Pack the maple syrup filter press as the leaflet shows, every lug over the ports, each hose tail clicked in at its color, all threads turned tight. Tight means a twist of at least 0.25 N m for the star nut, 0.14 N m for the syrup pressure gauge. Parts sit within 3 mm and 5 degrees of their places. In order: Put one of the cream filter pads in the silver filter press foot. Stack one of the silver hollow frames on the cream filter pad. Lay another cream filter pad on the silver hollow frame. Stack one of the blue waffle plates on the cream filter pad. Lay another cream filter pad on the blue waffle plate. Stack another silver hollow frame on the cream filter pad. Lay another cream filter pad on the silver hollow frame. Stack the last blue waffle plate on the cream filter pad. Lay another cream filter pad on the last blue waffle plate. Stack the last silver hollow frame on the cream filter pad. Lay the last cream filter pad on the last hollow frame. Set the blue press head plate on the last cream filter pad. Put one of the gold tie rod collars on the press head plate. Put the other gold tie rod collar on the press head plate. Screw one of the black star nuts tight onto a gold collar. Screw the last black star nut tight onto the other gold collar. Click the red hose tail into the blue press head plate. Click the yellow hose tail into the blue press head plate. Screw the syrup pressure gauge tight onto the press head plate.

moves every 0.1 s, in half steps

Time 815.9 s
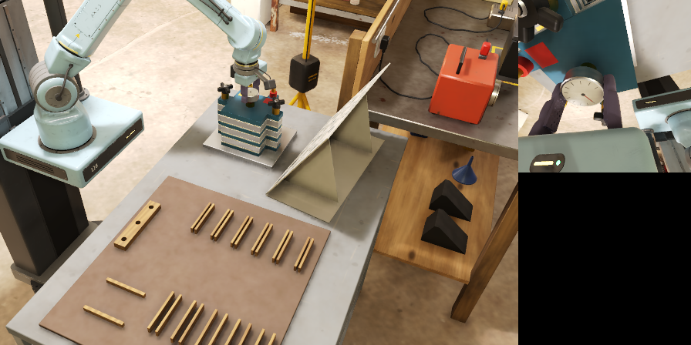C542 R501699551500600500446500416048e430612572

R501502497500500500514
hold
hold
hold
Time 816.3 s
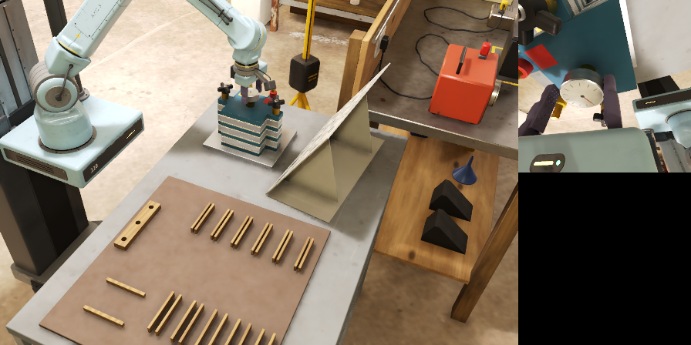C542 R501699550500600500446500416062e430612572

hold
R499500498
R494500494e501504509
R497500492500486500500e503508512
R505500492500462500500e508510509
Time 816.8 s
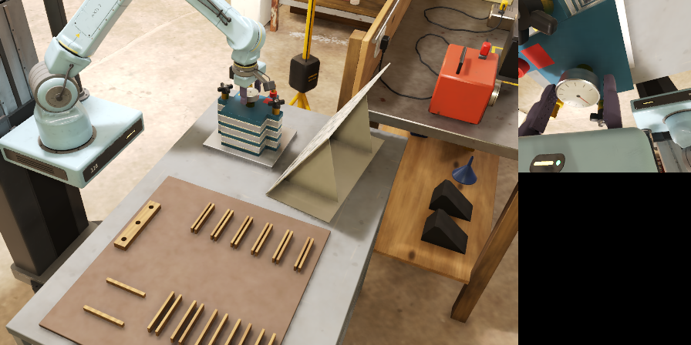C542 R500699549500600500449500414062e430613574

R516502492500434500500e515508493
R525502494498408501500
R527500497498396501500
R527498502500390500500
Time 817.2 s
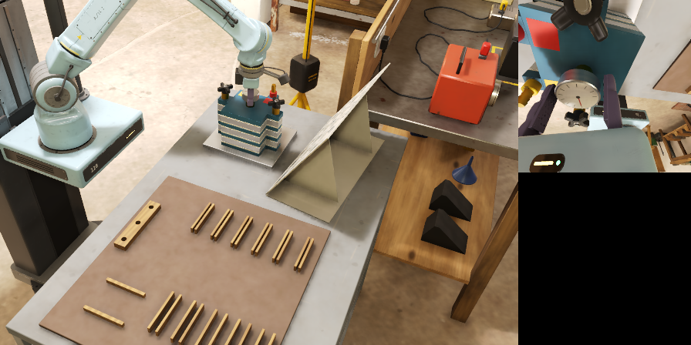C542 R505699548500600499511499401062e434614569

R527498509501388502500
R526500515501390502500
R521502518500392500500
R517500523502390499500
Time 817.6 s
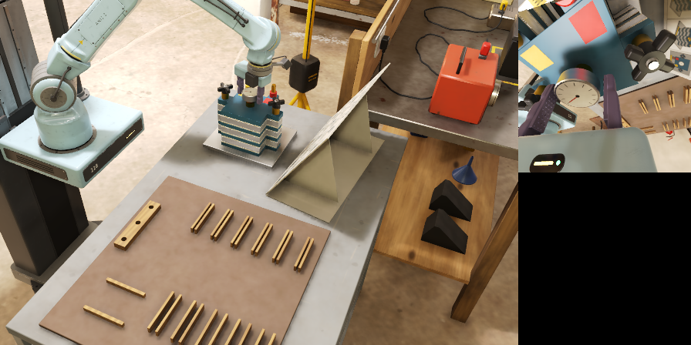C542 R510699551500600500582500443062e436615562

R511498526500392500500
R505500527500390500500
R499500529500390500500
R494500528500390500500
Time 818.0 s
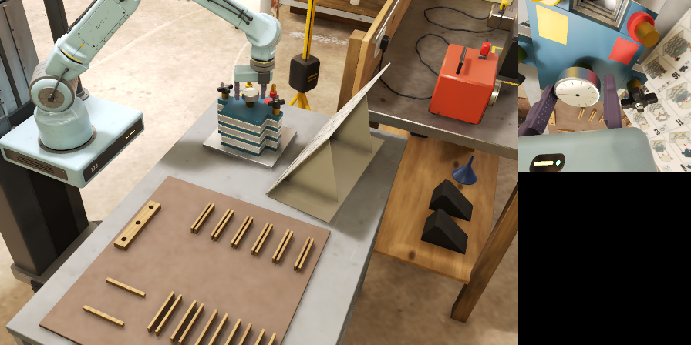C542 R511699557500600500597500524062e437614557

R487500525500392500500
R483500522500392500500
R478500518500390500500
R475500513500390500500
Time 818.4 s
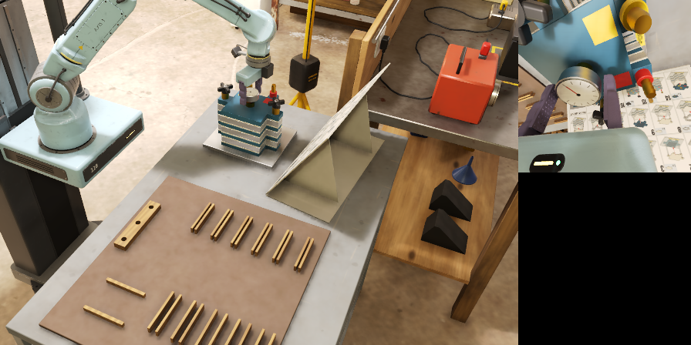C542 R508699562500600500548500588062e435612552

R474500507500388500500
R473500503500392500500
R472500496500392500500
R473500491500390500500
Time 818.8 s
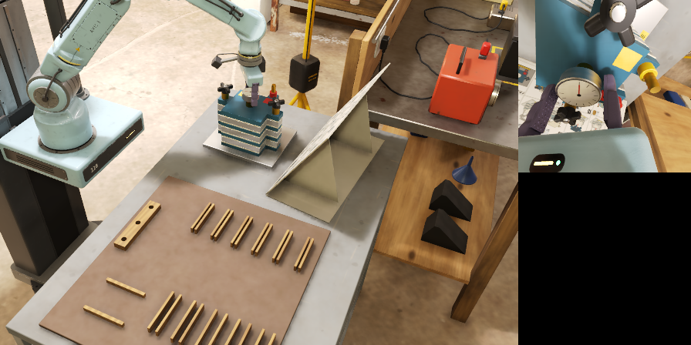C542 R502699562500600500466500594062e431609545

R477500486500392500500
R479500482500394500500
R483500477500396500500
R491500475500396500500
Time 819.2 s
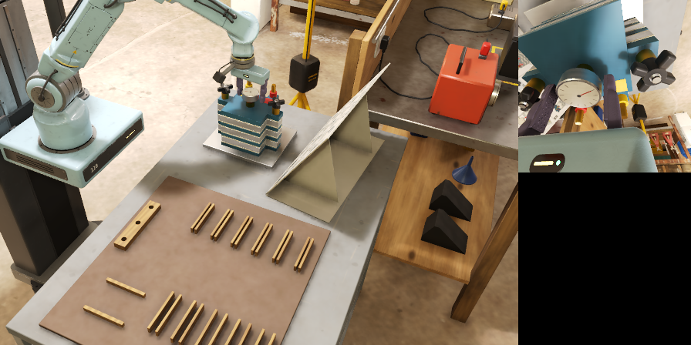C542 R497699558500600500408500539062e429608537

R496500474500398500500
R500500474500398500500
R503500475500398500500
R510500478500400500500
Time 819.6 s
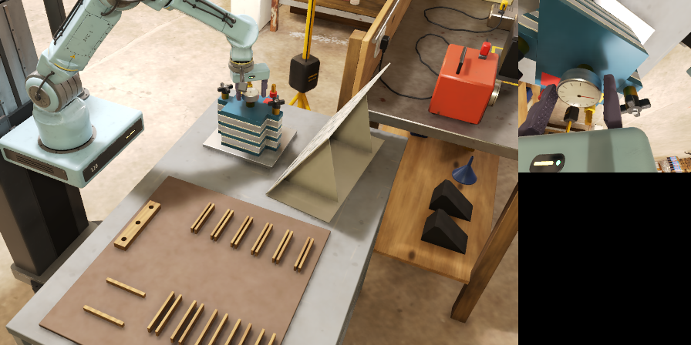C542 R497699553500600500407500462062e429610529

R514500477500402500500
R517500482500404500500e514524458
R519502486500406500500e517528456
R519500488500416500500
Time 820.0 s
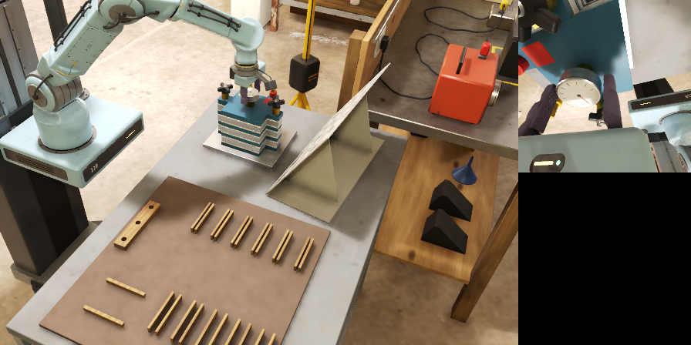C542 R501699549500600500458500409062e432614520

R517500494500434500500
R510500501500462500500
R505502504500486500500
R500500504
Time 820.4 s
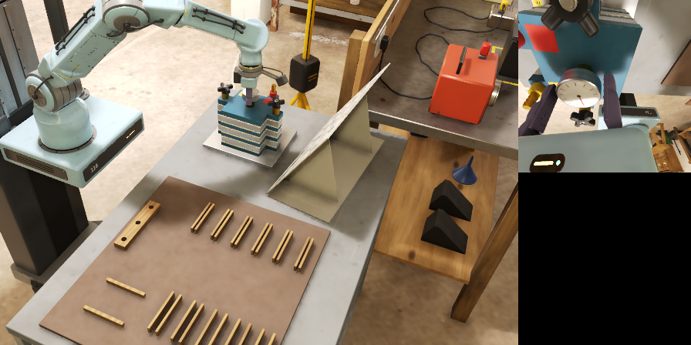C542 R503699548500600500489500401062e434617518

hold
hold
R500500500500500500460
R501500502500500500460
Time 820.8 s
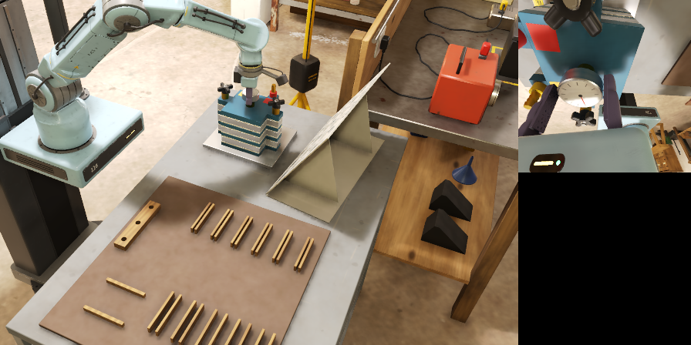C542 R503699548500600500489500401059e434617518

R500500500500500500460
R500500500500500500460
R500500496500502500490
R500500496500502500490
